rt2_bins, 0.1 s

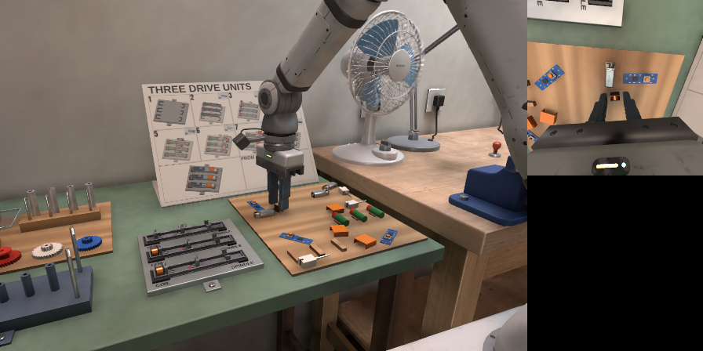R 546 153 870, 0 0 -100, 97 23 0, 29. Camera -95 420 1172, 89 -32 -33, -34 -94 0

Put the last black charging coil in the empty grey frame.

0 128 128 127 128 128 128 189
